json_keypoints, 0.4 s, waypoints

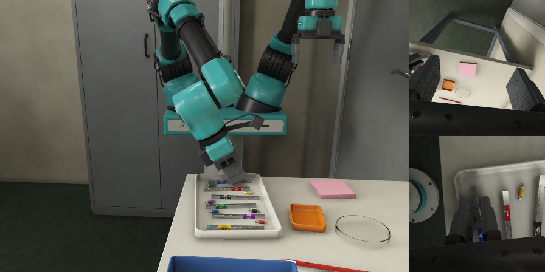R 725 -7 24, -4 49 -87, 100 7 0, 14. L 545 205 271, 0 0 -100, 0 100 0, 94. Camera 1480 -79 347, -96 0 -29, 0 100 0
{"right": {"points": [729.0, -66.4, 128.0, 707.5, -8.2, 23.9, 741.8, -5.7, 23.8]}, "left": {"points": [544.7, 205.3, 390.9, 544.9, 262.1, 270.8, 544.8, 148.1, 270.9]}}

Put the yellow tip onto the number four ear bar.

{"right": {"points": [728.8, -66.3, 127.5, 714.3, -7.7, 23.3, 734.6, -6.2, 23.3]}}
